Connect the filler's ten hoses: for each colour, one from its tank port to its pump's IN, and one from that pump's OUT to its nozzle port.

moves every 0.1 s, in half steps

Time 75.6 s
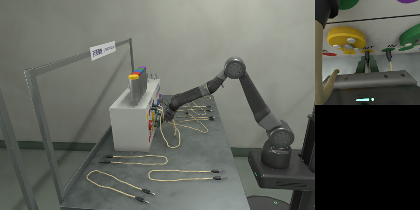C521 R491656566438578508513500599013e594557525

R512500500
hold
hold
R498500502500500502500
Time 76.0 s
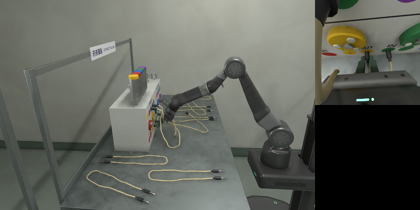C521 R491656566437577508513500599013e595557525

R484498504501500506500
R473498506503502504500
R463498507502502502500
R461500507501502508500
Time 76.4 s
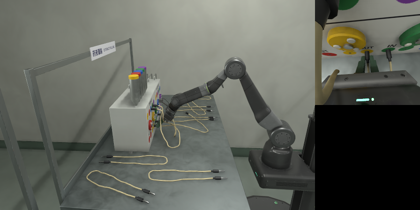C521 R490656566438578508513500599013e593558525

R463500509504500514500
R463500509503502510500
R469500508503502504500
R488500504502500502500
